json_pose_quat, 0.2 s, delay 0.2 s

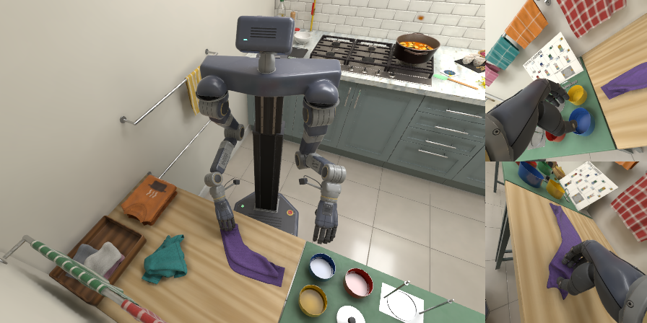R 353 -125 810, 13 8 -99, 84 53 15, 29, tips 15 25 124, 21 69 125, 4 69 125, -13 69 122, -28 71 109. L 429 253 1002, 18 -2 -98, -98 8 -18, 47, tips 15 -16 125, 21 -78 125, 4 -78 125, -13 -78 122, -28 -80 109. Base. Camera 883 104 1899, -64 -17 -75, -19 98 -6
{"right": {"position": [0.353, -0.125, 0.810], "rotation": [0.038, 0.482, 0.873, 0.068], "gripper": 0.029, "thumb": [0.015, 0.025, 0.124], "index": [0.021, 0.069, 0.125], "middle": [0.004, 0.069, 0.125], "ring": [-0.013, 0.069, 0.122], "little": [-0.028, 0.071, 0.109]}, "left": {"position": [0.429, 0.253, 1.002], "rotation": [0.059, -0.675, 0.732, -0.069], "gripper": 0.047, "thumb": [0.015, -0.016, 0.125], "index": [0.021, -0.078, 0.125], "middle": [0.004, -0.078, 0.125], "ring": [-0.013, -0.078, 0.122], "little": [-0.028, -0.080, 0.109]}, "base": [0.000, 0.000, 0.000]}

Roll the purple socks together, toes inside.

{"right": {"position": [0.353, -0.125, 0.807], "thumb": [0.015, 0.026, 0.124]}, "left": {"position": [0.429, 0.253, 1.003], "rotation": [0.060, -0.675, 0.732, -0.070], "thumb": [0.015, -0.015, 0.124], "ring": [-0.012, -0.078, 0.121]}}
